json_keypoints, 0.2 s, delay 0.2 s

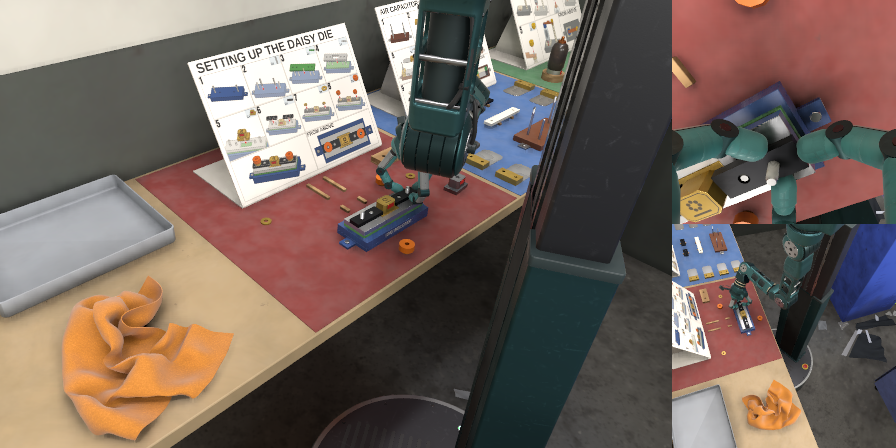R 136 -265 37, 3 4 -100, -100 0 -3, 25, tips 0 -22 136, 17 10 135, -19 11 136. Base. Camera 24 685 656, 22 -78 -59, -96 -29 3
{"arm": {"points": [132.9, -270.5, 156.9, 158.6, -265.4, 37.7, 113.2, -265.6, 36.5], "thumb": [0.0, -21.7, 135.7], "index": [16.5, 9.6, 135.3], "middle": [-19.2, 11.1, 135.6]}, "base": [0.0, 0.0, 0.000]}

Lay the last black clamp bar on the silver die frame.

{"arm": {"points": [132.8, -270.5, 153.9, 151.2, -265.5, 34.4, 120.6, -265.6, 33.6], "thumb": [0.0, -19.8, 134.5], "index": [15.5, 9.5, 135.4], "middle": [-17.3, 9.1, 134.4]}}
